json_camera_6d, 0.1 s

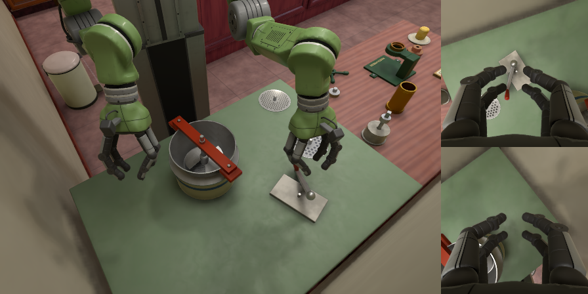R -185 48 583, 1 91 41, -100 0 2, 26, tips 18 -21 146, 18 21 146, -18 21 147, -18 -21 146. L 212 37 636, 18 80 57, -95 29 -12, 27, tips 18 22 146, 18 -22 146, -18 -22 147, -18 22 147. Base. Camera 707, -3 -60 -80
{"right": {"position": [-0.185, 0.048, 0.583], "rotation": [-0.022, 0.406, -0.914, -1.000, -0.002, 0.024], "gripper": 0.026, "thumb": [0.018, -0.021, 0.146], "index": [0.018, 0.021, 0.146], "middle": [-0.018, 0.021, 0.147], "ring": [-0.018, -0.021, 0.146]}, "left": {"position": [0.212, 0.037, 0.636], "rotation": [0.259, 0.519, -0.815, -0.950, 0.291, -0.117], "gripper": 0.027, "thumb": [0.018, 0.022, 0.146], "index": [0.018, -0.022, 0.146], "middle": [-0.018, -0.022, 0.147], "ring": [-0.018, 0.022, 0.147]}, "base": [0.000, 0.000, 0.000]}

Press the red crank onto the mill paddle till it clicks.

{"right": {"position": [-0.185, 0.048, 0.583], "rotation": [-0.022, 0.406, -0.914, -1.000, -0.002, 0.024], "gripper": 0.026, "thumb": [0.018, -0.021, 0.146], "index": [0.018, 0.021, 0.146], "middle": [-0.018, 0.021, 0.147], "ring": [-0.018, -0.021, 0.146]}, "left": {"position": [0.233, 0.049, 0.674], "rotation": [0.174, 0.492, -0.853, -0.962, 0.269, -0.041], "gripper": 0.028, "thumb": [0.018, 0.022, 0.146], "index": [0.018, -0.022, 0.147], "middle": [-0.018, -0.022, 0.147], "ring": [-0.018, 0.022, 0.147]}, "base": [0.000, 0.000, 0.000]}
